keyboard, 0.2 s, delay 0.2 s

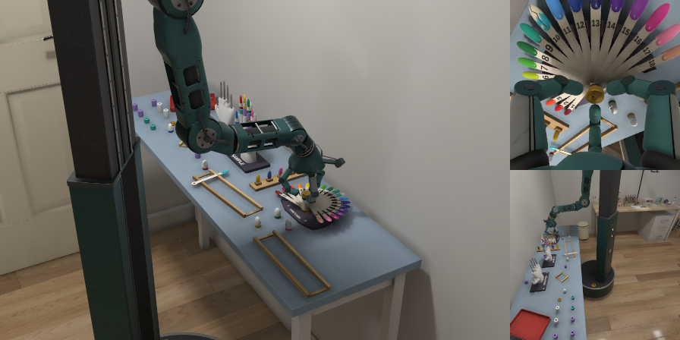R 134 1037 1625, 0 100 0, -68 0 -74, 37, tips 0 -27 136, 23 13 136, -23 13 136. Base. Camera 1870, 0 50 86, 100 1 0

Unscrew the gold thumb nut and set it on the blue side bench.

> x10 thumb 0 2 0 index -2 -1 0 middle 2 -1 0
